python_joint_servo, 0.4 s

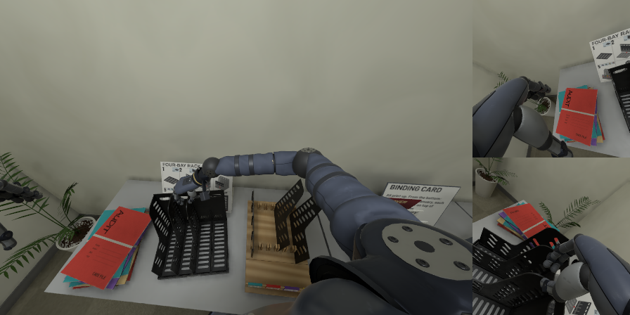R joints 65 31 -87 90 78 -36 -13, 538 -1 1071, 5 12 -99, 37 92 13, 17, tips 15 31 124, 23 63 126, 6 62 125, -10 40 66, -22 39 59. L joints 48 64 -22 127 64 -98 43, 469 310 1328, 0 0 -100, -100 0 0, 96, tips 15 12 123, 21 -106 124, 4 -106 125, -12 -107 122, -28 -104 102. Torso joints 936. Base. Head -26 43. Camera 125 -36 1653, 66 -32 -68, -43 -90 0
right.servo_j([1.127, 0.547, -1.518, 1.568, 1.355, -0.627, -0.235])
right.gripper.move(0.017)
right.move_thumb(0.015, 0.031, 0.124)
right.move_index(0.023, 0.063, 0.126)
right.move_middle(0.006, 0.062, 0.125)
right.move_ring(-0.010, 0.040, 0.066)
right.move_little(-0.022, 0.039, 0.059)
left.servo_j([0.845, 1.121, -0.379, 2.214, 1.125, -1.715, 0.742])
left.gripper.move(0.096)
left.move_thumb(0.015, 0.012, 0.123)
left.move_index(0.021, -0.106, 0.124)
left.move_middle(0.004, -0.106, 0.125)
left.move_ring(-0.012, -0.107, 0.122)
left.move_little(-0.028, -0.104, 0.102)
torso.move(0.936)
base.move(0.000, 0.000, 0.000)
head.move(-0.449, 0.752)

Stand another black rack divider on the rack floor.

right.servo_j([1.148, 0.568, -1.503, 1.628, 1.444, -0.678, -0.332])
right.gripper.move(0.020)
right.move_thumb(0.015, 0.029, 0.124)
right.move_index(0.023, 0.064, 0.126)
right.move_middle(0.006, 0.064, 0.125)
right.move_little(-0.021, 0.039, 0.060)
